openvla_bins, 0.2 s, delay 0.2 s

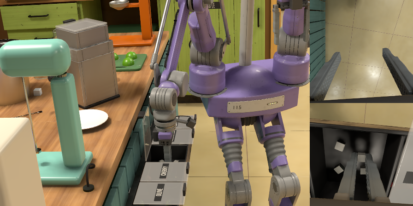R 45 206 1672, 8 92 38, -14 39 -91, 15. L 413 -194 1562, 8 92 38, 99 -12 9, 80. Camera 1571, -8 -92 -38

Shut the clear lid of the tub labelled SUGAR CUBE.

128 128 128 128 128 128 94 128 128 128 128 128 128 255
